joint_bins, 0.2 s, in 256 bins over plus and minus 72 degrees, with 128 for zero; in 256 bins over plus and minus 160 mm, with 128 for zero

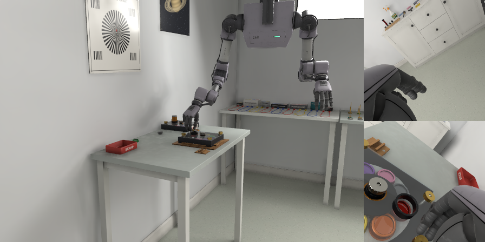R joints -22 13 94 -9 -39 34, 335 -387 61, -1 -3 -100, 94 -34 0, 25, tips 15 26 124, 22 67 126, 5 67 125, -11 40 65, -27 37 59. L joints -30 4 133 2 -66 3, 309 280 215, 0 0 -100, -100 0 0, 96, tips 15 12 123, 26 -105 124, 5 -107 125, -16 -106 122, -40 -102 103. Torso joints 677. Base. Camera 1988 88 434, -93 -30 -19, -31 95 0

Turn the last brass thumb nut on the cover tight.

127 140 132 175 131 72 68 128 128 128 128 128 128 128 128 128 128 128 128 128 128 128 128 128 128 128 128 128 255 128 128 128 128 128 128 128 128 128 128 128 128 128 128 128 128 128 128 128
